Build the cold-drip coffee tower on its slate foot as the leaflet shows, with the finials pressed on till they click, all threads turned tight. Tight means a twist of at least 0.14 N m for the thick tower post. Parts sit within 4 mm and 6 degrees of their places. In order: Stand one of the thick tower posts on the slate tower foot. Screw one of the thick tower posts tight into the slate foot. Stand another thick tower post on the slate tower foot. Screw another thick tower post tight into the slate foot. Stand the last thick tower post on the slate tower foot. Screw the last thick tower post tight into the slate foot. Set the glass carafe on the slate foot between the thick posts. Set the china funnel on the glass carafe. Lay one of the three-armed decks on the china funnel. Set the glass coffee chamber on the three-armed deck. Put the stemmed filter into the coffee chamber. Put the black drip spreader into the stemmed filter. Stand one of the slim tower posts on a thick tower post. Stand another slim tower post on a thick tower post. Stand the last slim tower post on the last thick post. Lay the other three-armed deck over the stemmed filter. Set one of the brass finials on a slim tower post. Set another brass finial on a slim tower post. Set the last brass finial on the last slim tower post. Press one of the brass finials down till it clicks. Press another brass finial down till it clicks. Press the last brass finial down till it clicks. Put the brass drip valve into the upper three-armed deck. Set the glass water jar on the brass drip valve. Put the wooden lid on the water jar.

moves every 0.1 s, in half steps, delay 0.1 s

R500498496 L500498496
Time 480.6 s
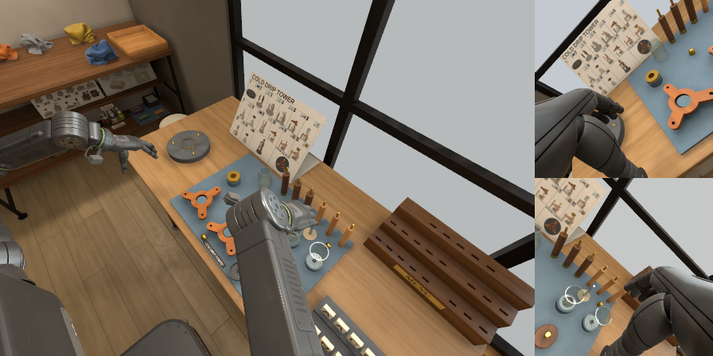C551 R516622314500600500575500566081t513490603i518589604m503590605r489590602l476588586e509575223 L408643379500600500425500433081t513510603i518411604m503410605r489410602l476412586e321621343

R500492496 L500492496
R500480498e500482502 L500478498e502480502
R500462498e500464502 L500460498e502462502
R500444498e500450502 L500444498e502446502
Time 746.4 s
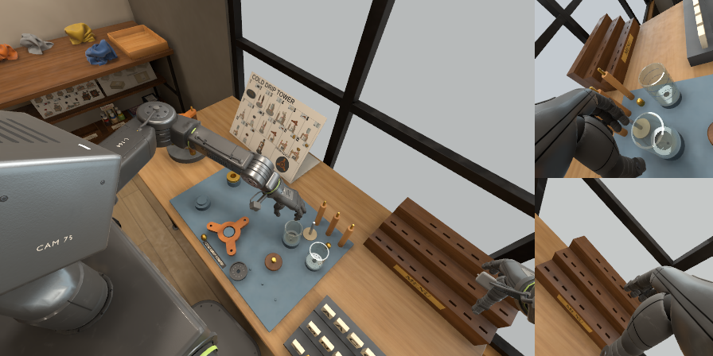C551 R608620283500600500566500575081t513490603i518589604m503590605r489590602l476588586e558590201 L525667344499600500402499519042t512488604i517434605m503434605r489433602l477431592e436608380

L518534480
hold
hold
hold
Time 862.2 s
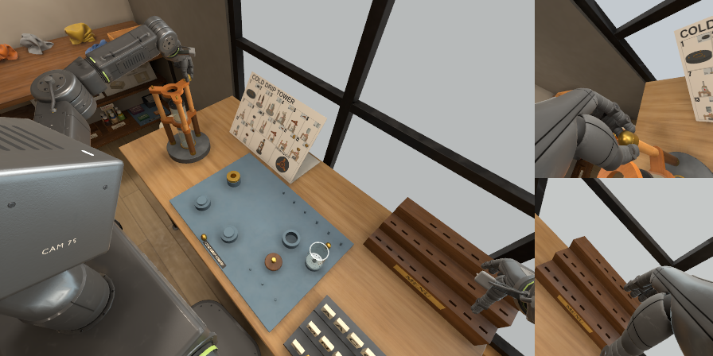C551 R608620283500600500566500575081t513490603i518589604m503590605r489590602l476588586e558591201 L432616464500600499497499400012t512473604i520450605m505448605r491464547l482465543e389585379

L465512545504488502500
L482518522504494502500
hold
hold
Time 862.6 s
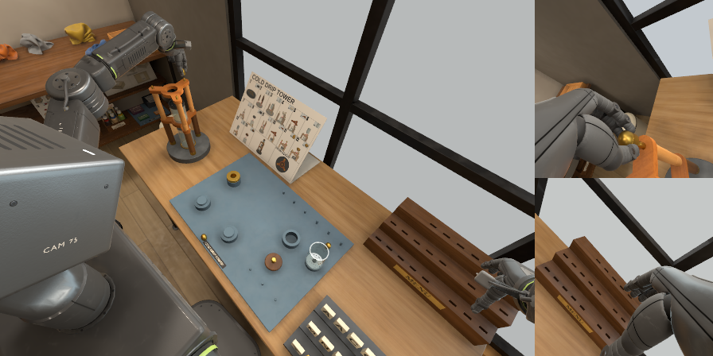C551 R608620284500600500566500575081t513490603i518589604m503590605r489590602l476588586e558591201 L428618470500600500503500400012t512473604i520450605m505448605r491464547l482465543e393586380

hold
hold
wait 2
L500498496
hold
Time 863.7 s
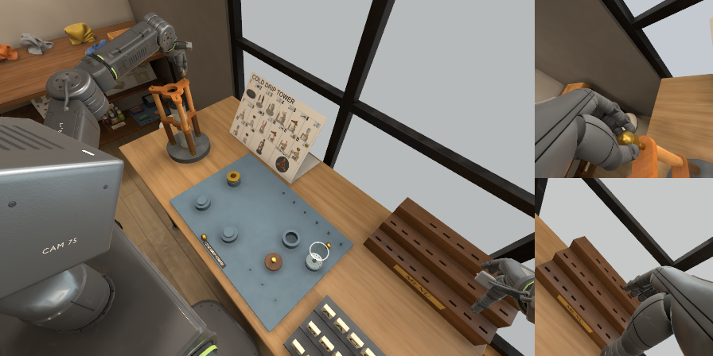C551 R608620284500600500566500575081t513490603i518589604m503590605r489590602l476588586e558591201 L428618470499600500503500400012t512473604i520450605m505448605r491464547l482465543e393586380

L500510496
L500512496
L498512498
L498512498
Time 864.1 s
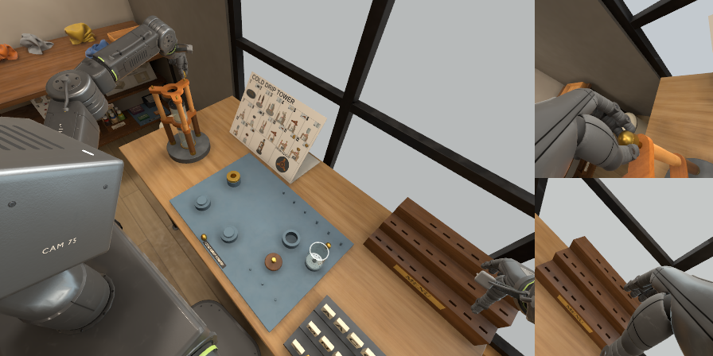C551 R608620284500600500566500575081t513490603i518589604m503590605r489590602l476588586e558591201 L428620470499600500503500400012t512473604i520450605m505448605r491464547l482465543e392587380

L498512498
L500512496
L498512496
L498512496
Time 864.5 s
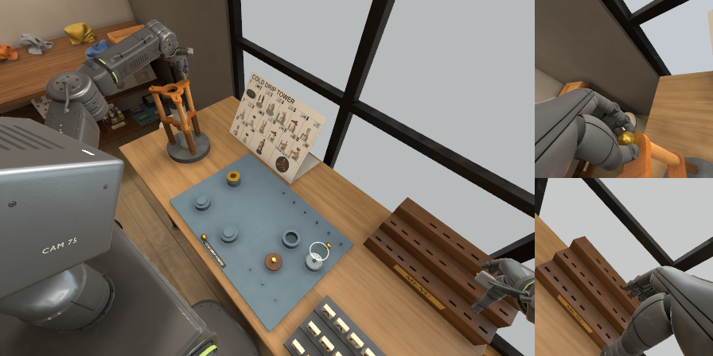C551 R608620284500600500566500575081t513490603i518589604m503590605r489590602l476588586e558591201 L428623469499600500503500400012t512473604i520450605m505448605r491464547l482465543e392588380

L498508498
hold
hold
L498500498498500500500t501491497i499504499m500505498
Lt500496499i500502499m500502499
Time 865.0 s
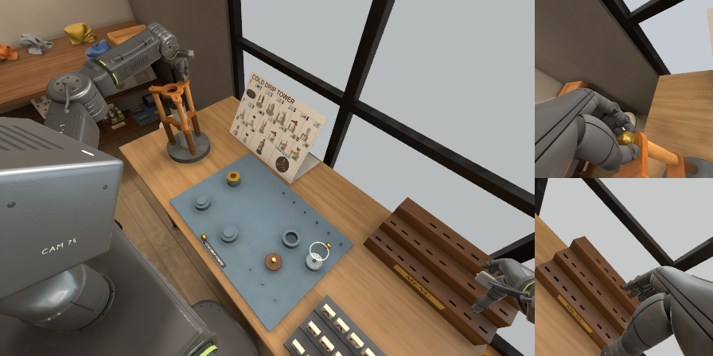C551 R608620283500600500566500575081t513490603i518589604m503590605r489590602l476588586e558591201 L428624469499600500503500400012t512473604i520450605m505448605r491464547l482465543e392588380

Lt500501500i500499500m500499500
Lt500501500i500499500
Lt500502500i500498500m500498500
L500494498t500502500i500497500m500498500
L498478498t500505500i500494500m500495500r500500501l500500501
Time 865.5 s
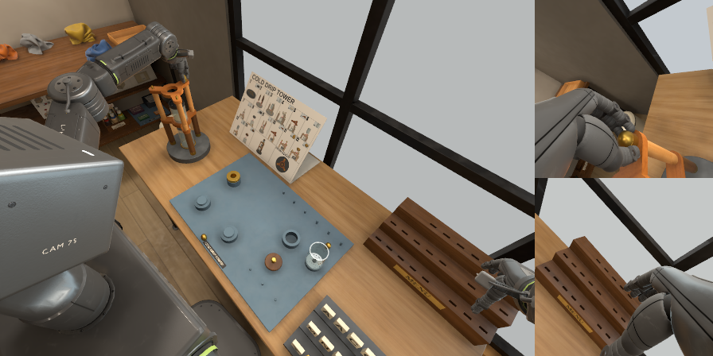C551 R608620284500600500566500575081t513490603i518589604m503590605r489590602l476588586e558591201 L428624470499600499503499400017t512476604i520447605m505445605r491464547l482465543e392588380

L500458494t500507500i500492500m500493500r500500503l500501503
L502444482502508500500r500501503
L505444464500516500500r500501505l501502504
L509460440500528500500m501499500l500501502e446490481
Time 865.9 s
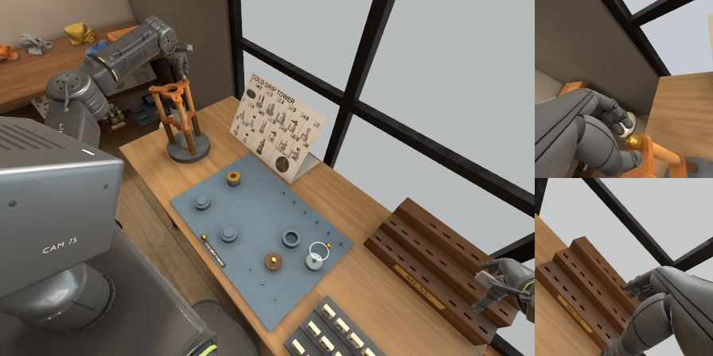C551 R608620284500600500566500575081t513490603i518589604m503590605r489590602l476588586e558591201 L428617468499600500501500400030t512482604i520440605m505439605r491465550l481466545e390586379

L513482420500536500500t501501500r500500503
L515506408500544500500l500500501
L515520404498546498500r500500502
L517530404498546498500l501500501
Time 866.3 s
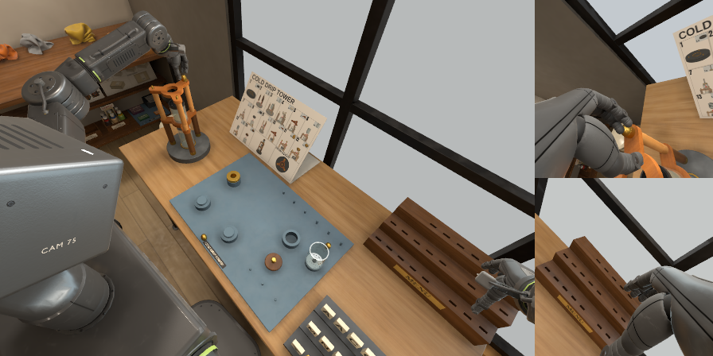C551 R608619283500600500566500575081t513490603i518589604m503590605r489590602l476588586e558591201 L431614455499600501479501402032t513483604i520439605m506439605r491465553l481467547e377588375

L517534404498546498500l501500501
L517538404498546500500r500500501l501500501
L517540404496546500500l500500501
L517544402496546500500r500501501l500500501
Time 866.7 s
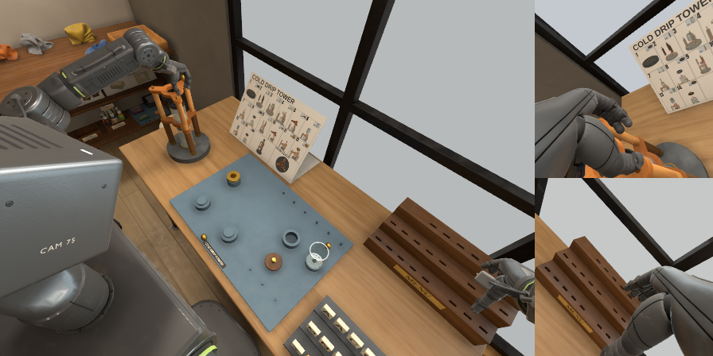C551 R608620284500600500566500575081t513490603i518589604m503590605r489590602l476588586e558591201 L434620439499600502453501411032t513483604i520439605m506439605r491466555l482467549e366594369

L517546404496546498500l500500501
L517548404498546498500
L517550406498546498500
L517552404498546500500
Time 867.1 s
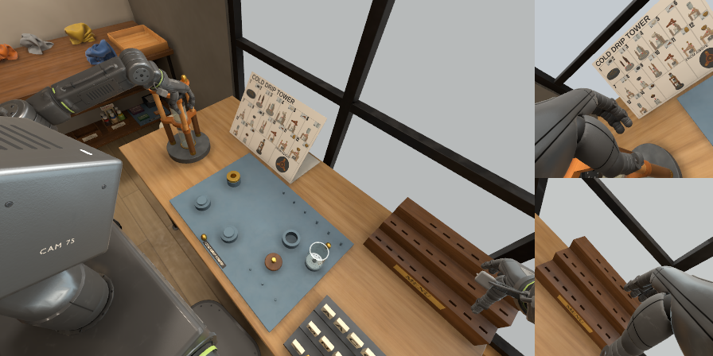C551 R608620283500600500566500575081t513490603i518589604m503590605r489590602l476588586e558591201 L438629420500600501429501430032t513483604i520439605m506439605r491466556l482467550e359599363

L517554406498546500500
L517556406498546500500
L517558406496548498500
L517560406496548498500e484518478
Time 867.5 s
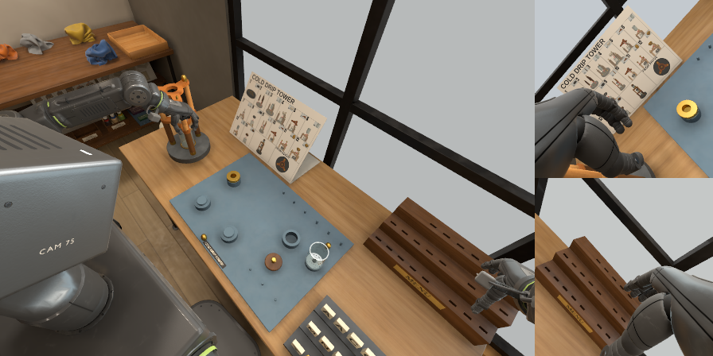C551 R608620283500600500566500575081t513490603i518589604m503590605r489590602l476588586e558590201 L440638406499600501414500449032t513483604i520439605m506439605r491466556l482467550e355602359

L517562406496546498500e486518482
L517562406498546500500e490514488
L517564406498546500500e494510492
L517566408498546500500
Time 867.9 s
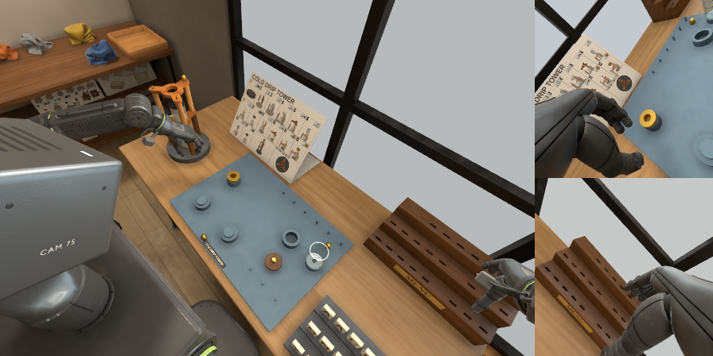C551 R608620283500600500566500575081t513490603i518589604m503590605r489590602l476588586e558591201 L444649391500600501403500474032t513483604i520439605m506439605r491466556l482467550e352605356

L517568408498546498500
L515570408498546498500
L515572408498546500500
L515572408498546500500
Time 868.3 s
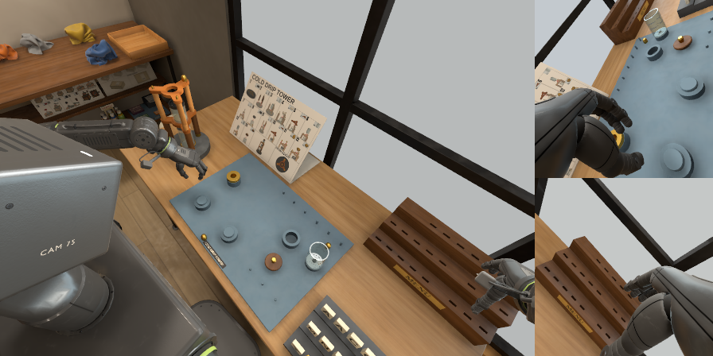C551 R608620283500600500566500575081t513490603i518589604m503590605r489590602l476588586e558591201 L447660375500600500400500502032t513483604i520439605m506439605r491466556l482467550e353605357

L517572410498546500500
L515572410498546498500
L515574410500544498500
L515574412500544500500
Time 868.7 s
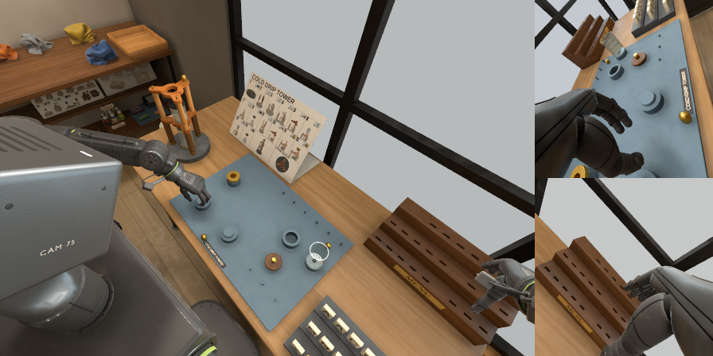C551 R608620283500600500566500575081t513490603i518589604m503590605r489590602l476588586e558591201 L450673359500600500404500529032t513483604i520439605m506439605r491466556l482467550e360604364

L515574416500542500500e565518549
L511564430498536500500e557528539
L507552448498526498500
L504532470
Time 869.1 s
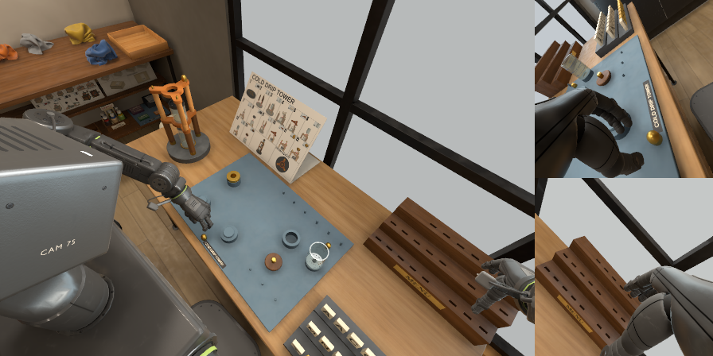C551 R608620283500600500566500575081t513490603i518589604m503590605r489590602l476588586e558591201 L452686346500600500414500551032t513483604i520439605m506439605r491466556l482467550e370608371

hold
hold
L498498498500500500500
hold
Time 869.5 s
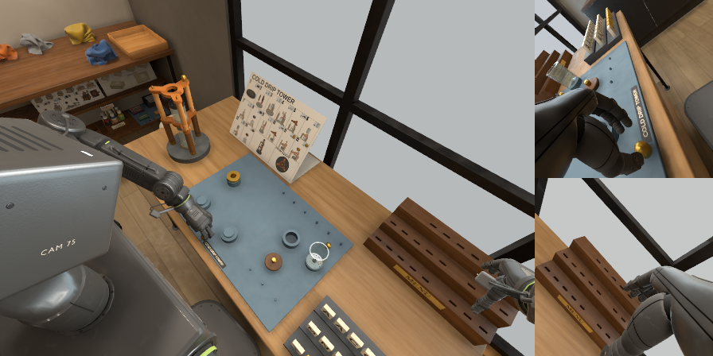C551 R608620283500600500566500575081t513490603i518589604m503590605r489590602l476588586e558591201 L453689343500600499416501555032t513483604i520439605m506439605r491466556l482467550e371609372

L498502500
L500516502
L500532504502500502500
L498544504
L498544502
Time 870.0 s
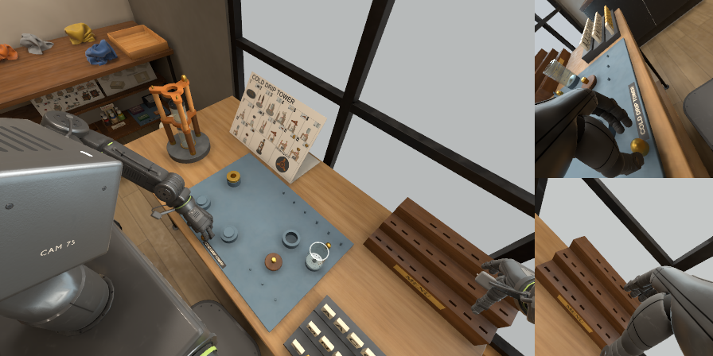C551 R608620283500600500566500575081t513490603i518589604m503590605r489590602l476588586e558591201 L453694344499600500416499555032t513483604i520439605m506439605r491466556l482467550e374610373

L498530500
L498514498
hold
hold
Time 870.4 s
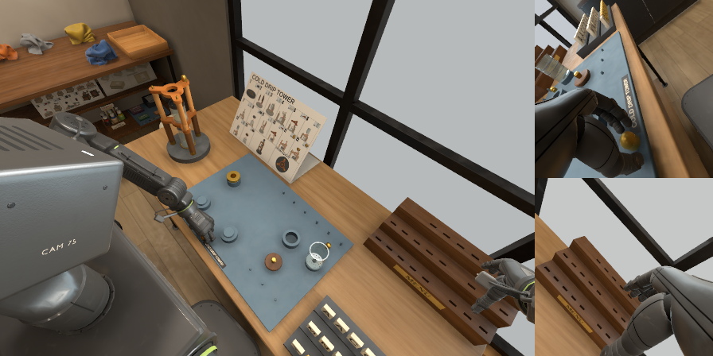C551 R608620283500600500566500575081t513490603i518589604m503590605r489590602l476588586e558591201 L453697344499600500416499555032t513483604i520439605m506439605r491466556l482467550e376612374

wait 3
L498500500
L498500502
hold
hold
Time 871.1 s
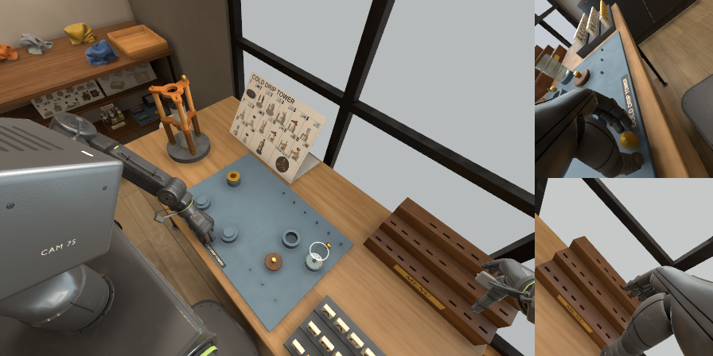C551 R608620283500600500566500575081t513490603i518589604m503590605r489590602l476588586e558591201 L453697344499600500416499555032t513483604i520439605m506439605r491466556l482467550e376612374

hold
Lt500498500i500501500m500502500
Lt500496500i500504500m500505500
hold
Lt500496500m500505500
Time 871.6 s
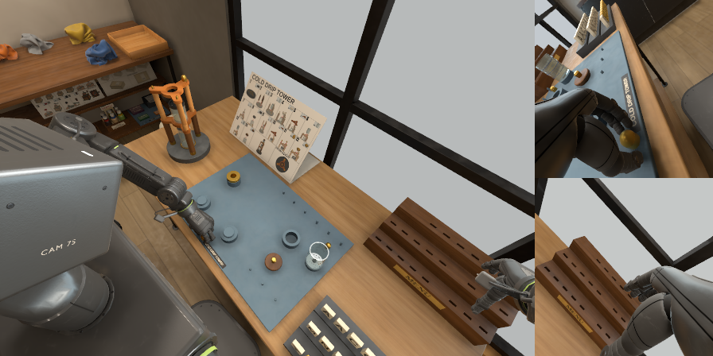C551 R608620283500600500566500575081t513490603i518589604m503590605r489590602l476588586e558591201 L453697344499600500416499555024t513480604i520443605m506443605r491466556l482467550e376612374

Lt500497500i500503500m500505500
Lt500497500i500503500
Lt500497500i500503500m500505500
Lt500497500i500503500m500505500
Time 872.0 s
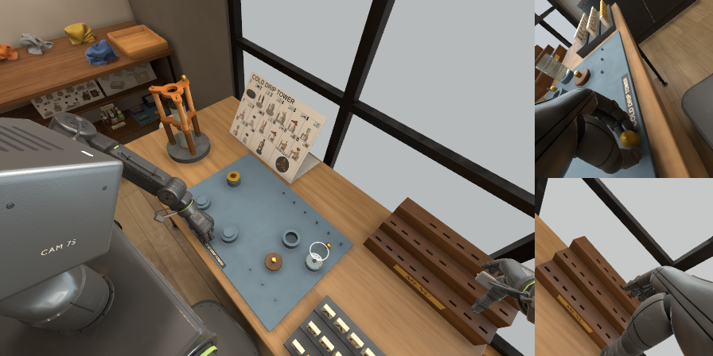C551 R608620283500600500566500575081t513490603i518589604m503590605r489590602l476588586e558591201 L453697344499600500416499555017t513476604i520446605m506448605r491466556l482467550e376612374

Lt500497500i500503500m500505500
Lt500501500i500503500m499500500
Li500504500
hold
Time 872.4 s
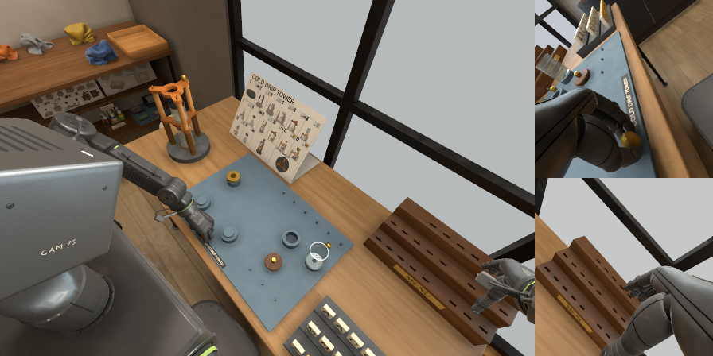C551 R608620283500600500566500575081t513490603i518589604m503590605r489590602l476588586e558591201 L453697344499600500416499555016t513477604i520449605m505449605r491466556l482467550e376612374

Lt500495499i499500500m500503499
Lt501489498i499501499m500506498r500500498l501500499
Lt501490498m500505498l501500498
Li499503499r500500497
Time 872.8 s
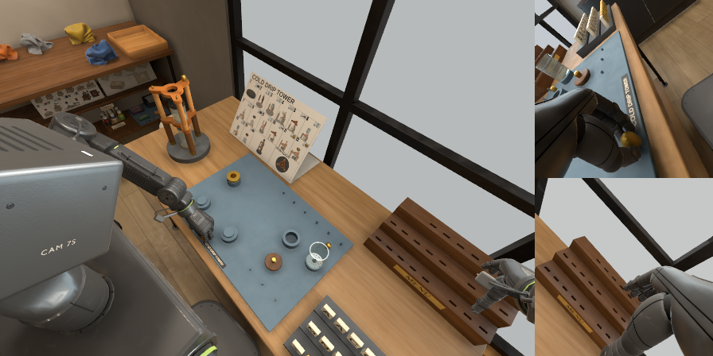C551 R608620283500600500566500575081t513490603i518589604m503590605r489590602l476588586e558591201 L453697344499600500416499555013t513475604i520448605m505450605r491466554l482467549e375612374

L498494498t500492498i499504499m500505498l501500498
L498476500r500500498l500500498
L498452506502496500500r500500498
L498424524502488500500r500500498l500500498
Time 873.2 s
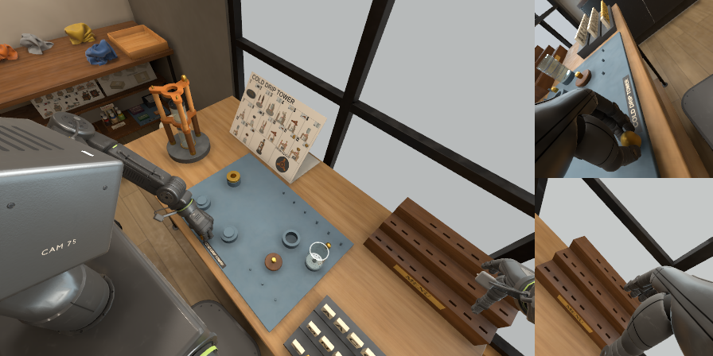C551 R608620283500600500566500575081t513490603i518589604m503590605r489590602l476588586e558591201 L453692345499600501416499554013t513475604i519448605m505451605r492467552l482467546e374611373

L497402544500480498500
L495396566500474498500t500490497r500500498l500499498
L495398582500468500500t500489497i500505499m500505498r500499498
L495406594500466500500t500488496i499506498m500506497r500499498l500499498
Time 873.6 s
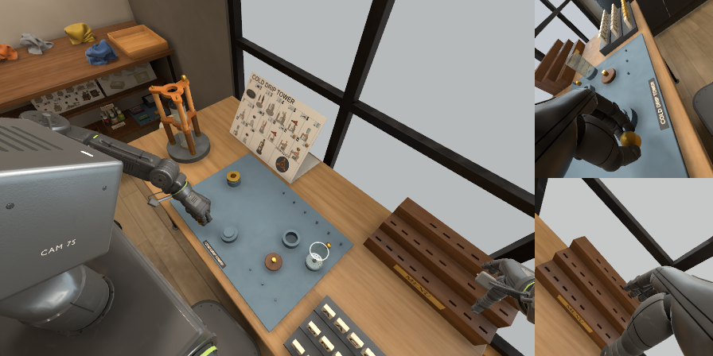C551 R608620283500600500566500575081t513490603i518589604m503590605r489590602l476588586e558591201 L452677355500600501409499542013t513475604i520448605m505451605r492467550l482466544e364605367

L495410600500464500500
L493414604500462500500t500487496i499507498m500507497r500499499l500499499
L491416604500462500500r500499499
L489418604500462500500
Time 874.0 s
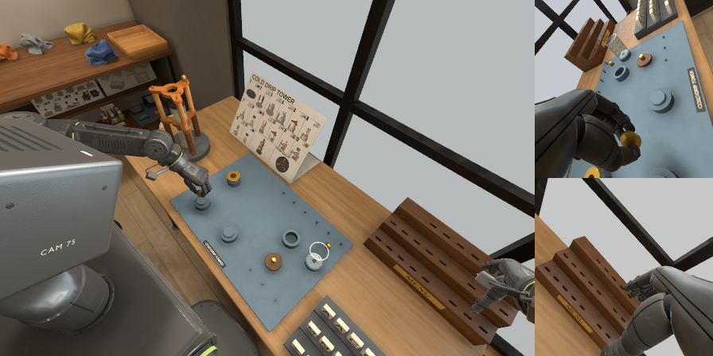C551 R608620283500600500566500575081t513490603i518589604m503590605r489590602l476588586e558591201 L451662373499600500402499520012t513474604i520449605m506451605r492465548l482465543e359603363

L485418604500462500500
L481418604500462500500
L475418604502462500500
L471418602502462500500t501487497i499506498r500499499
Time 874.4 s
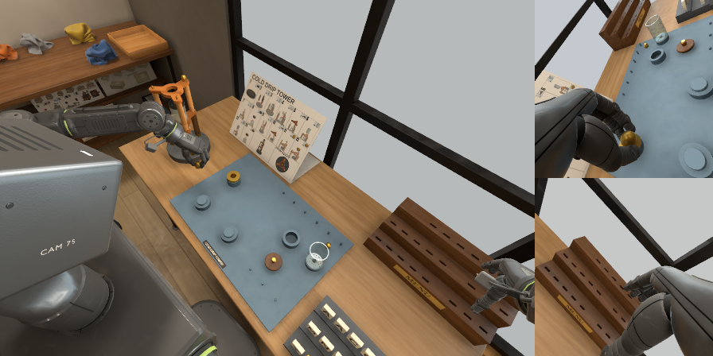C551 R608620283500600500566500575081t513490603i518589604m503590605r489590602l476588586e558591201 L448646393499600500400499495012t512474604i520449605m506451605r492465548l482465543e358601362

L467418600502462500500
L463418599502462500500
L459418599502462500500
L455418597502462500500
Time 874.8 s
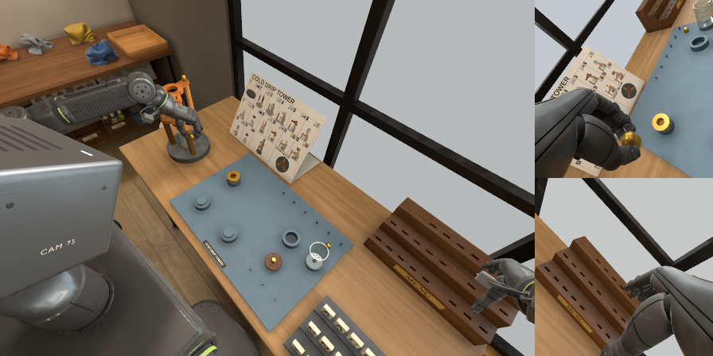C551 R608620283500600500566500575081t513490603i518589604m503590605r489590602l476588586e558591201 L443633409500600500403500475012t512474605i520449605m506451605r492464547l482465543e359600363

L453420597502462500500
L449422597502462500500
L449426599502462500500e528478522
L447438597502462500500t502487496m499508497e530476522
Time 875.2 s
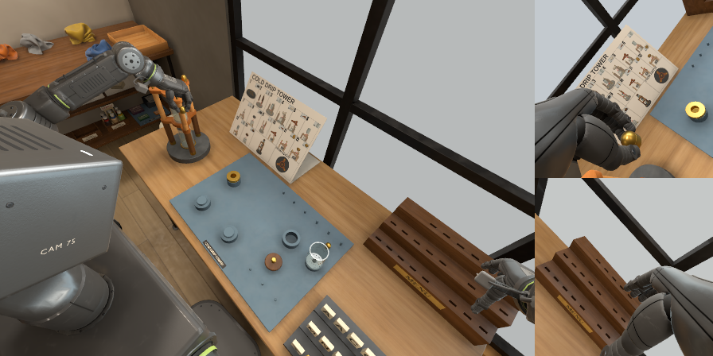C551 R608619284500600500566500575081t513490603i518589604m503590605r489590602l476588586e558591201 L434620426500600500411500454012t512474605i520449605m506451605r492464547l482465543e363597366

L451456589502464502500e530474520
L461488569502472502500e520488514
L475510544502482502500
L486518522
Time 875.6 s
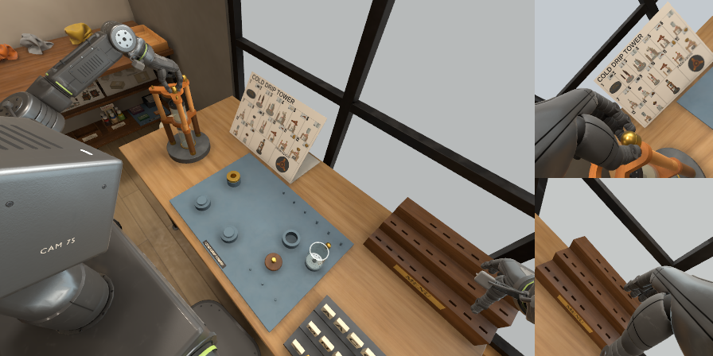C551 R608620284500600500566500575081t513490603i518589604m503590605r489590602l476588586e558591201 L427616439500600500421500439012t514475605i520449605m505451605r492464547l482465543e366594369

hold
Lt501491498i499504499m500505498
hold
Lt500491497
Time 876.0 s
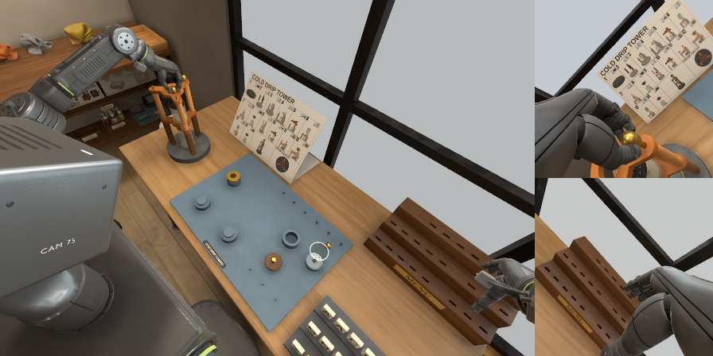C551 R608619284500600500566500575081t513490603i518589604m503590605r489590602l476588586e558591201 L427617440500600500421500438012t514475605i520449605m505451605r492464547l482465543e366595369

hold
hold
hold
L500498496
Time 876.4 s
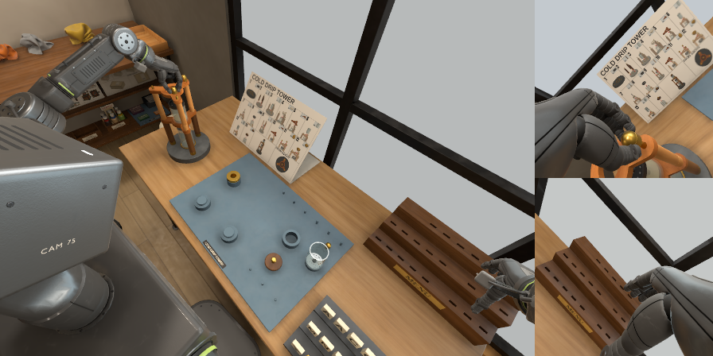C551 R608620284500600500566500575081t513490603i518589604m503590605r489590602l476588586e558591201 L427617440500600500421500438012t514475604i520449605m505451605r492464547l482465543e366595369

hold
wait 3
L500504498
L500508500498500498500
L500512502
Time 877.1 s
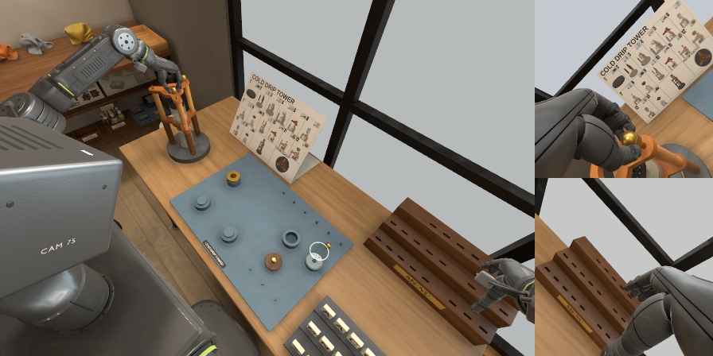C551 R608620284500600500566500575081t513490603i518589604m503590605r489590602l476588586e558591201 L427618440500600500421500438012t514475604i520449605m505451605r492464547l482465543e366595369

L500512504498500498500
L500512502
L500512500
L498512498
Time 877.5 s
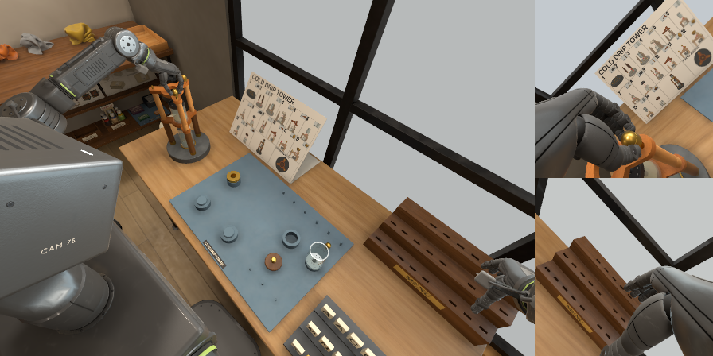C551 R608620284500600500566500575081t513490603i518589604m503590605r489590602l476588586e558591201 L427620441501600499421500438012t514475604i520449605m505451605r492464547l482465543e367595369

L498512496
L498512496
L500512498
L500510498t499491498
